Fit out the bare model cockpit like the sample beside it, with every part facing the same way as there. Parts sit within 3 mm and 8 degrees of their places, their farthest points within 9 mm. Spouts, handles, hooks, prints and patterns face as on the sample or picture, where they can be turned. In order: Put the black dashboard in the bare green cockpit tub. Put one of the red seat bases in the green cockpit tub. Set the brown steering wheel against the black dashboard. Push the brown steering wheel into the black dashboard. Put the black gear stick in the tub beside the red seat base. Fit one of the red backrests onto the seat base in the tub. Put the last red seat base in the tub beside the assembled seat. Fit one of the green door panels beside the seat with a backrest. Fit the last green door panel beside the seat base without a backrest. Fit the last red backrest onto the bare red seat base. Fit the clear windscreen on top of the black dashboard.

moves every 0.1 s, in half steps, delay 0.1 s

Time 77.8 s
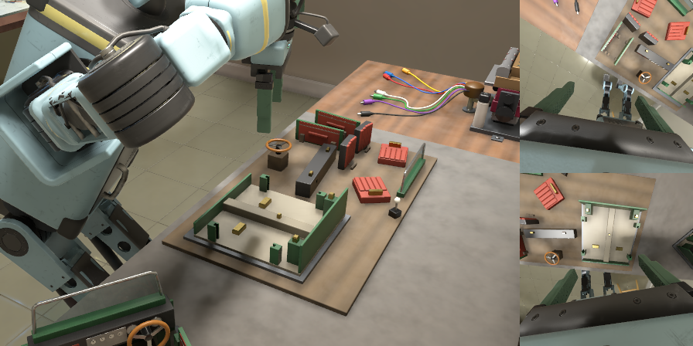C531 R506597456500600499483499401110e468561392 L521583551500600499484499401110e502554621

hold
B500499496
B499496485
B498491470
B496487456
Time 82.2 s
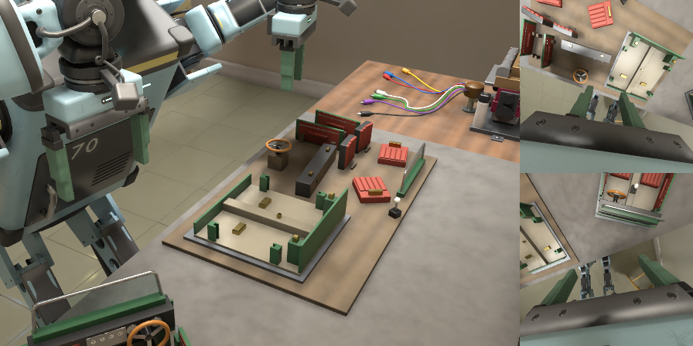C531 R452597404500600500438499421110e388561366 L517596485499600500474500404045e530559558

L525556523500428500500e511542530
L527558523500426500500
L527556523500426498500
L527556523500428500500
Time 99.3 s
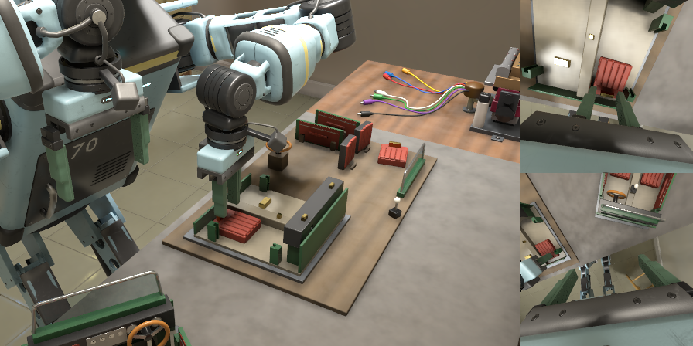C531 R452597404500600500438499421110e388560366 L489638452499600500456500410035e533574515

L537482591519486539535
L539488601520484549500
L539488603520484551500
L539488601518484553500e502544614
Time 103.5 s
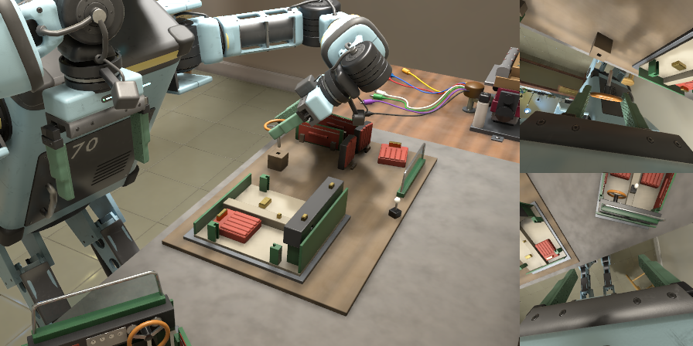C531 R452597404500600500438499421110e388561366 L510625500430570515479501402053e536589567

L493518402478514425500
L495516402476516425500e503446412
L497514400472516427500e495446410
L497510398470516427500e489450406
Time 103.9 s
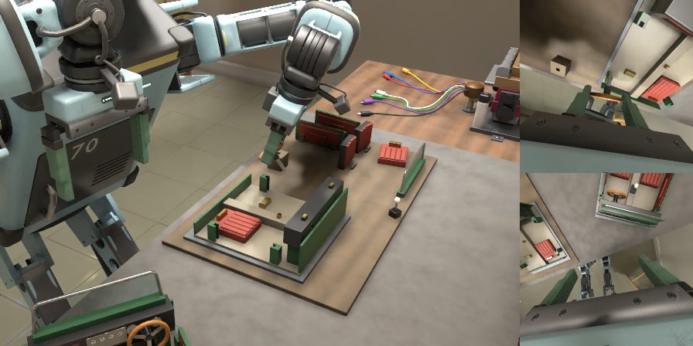C531 R452597404499600500438499421110e388561366 L508628478478597508468501405053e538578548

L497506398468516427500e481456397
L495504398466516431500e473460395
L493506402470514441500e467470395
L491508414475512453500
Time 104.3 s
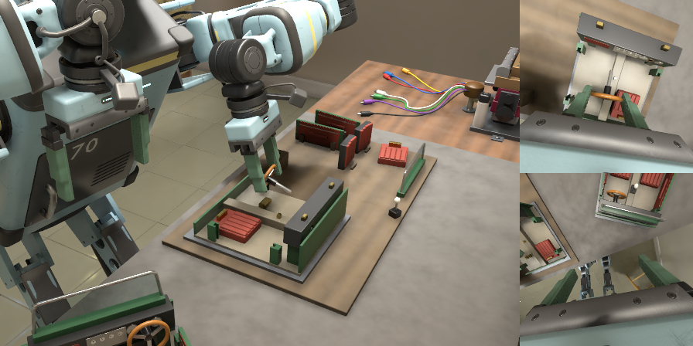C531 R452597404499600500438499421110e388561366 L507630455531594486457500410053e534568526

L492516442485506474500
L497522470494502490500
L500516490
L500506498
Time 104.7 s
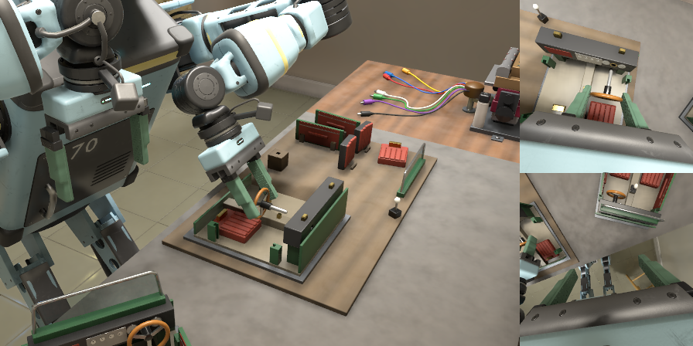C531 R452597404499600500438499421110e388561366 L505633442550582473453500412053e529567510

hold
hold
L504506498498500500500
L506510494
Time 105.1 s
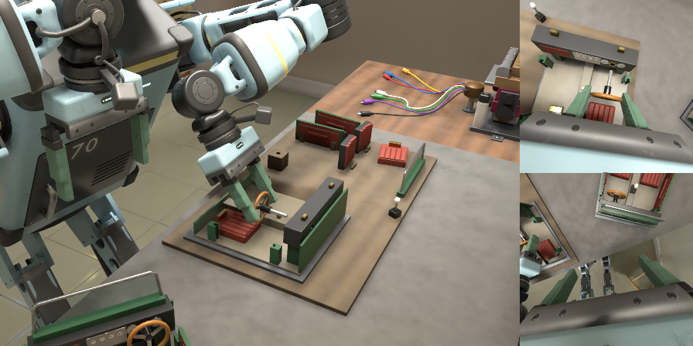C531 R452597404500600500438499421110e388561366 L505634441550582473453500412053e529568510

L508506494
L510502492
L512500492
L512500494
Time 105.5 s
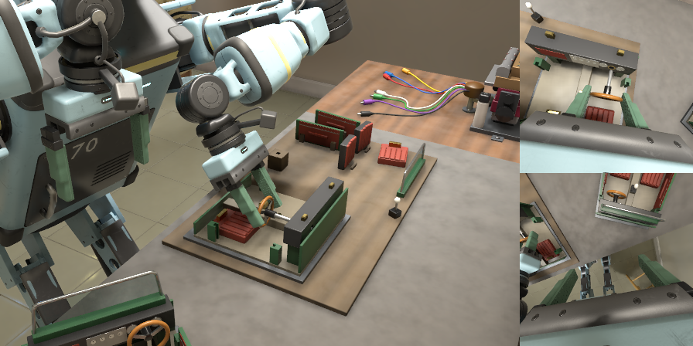C531 R452597404500600500438499421110e388561366 L507635440550582472453499412053e529569510

L512500494
L510500494
L506500496
hold
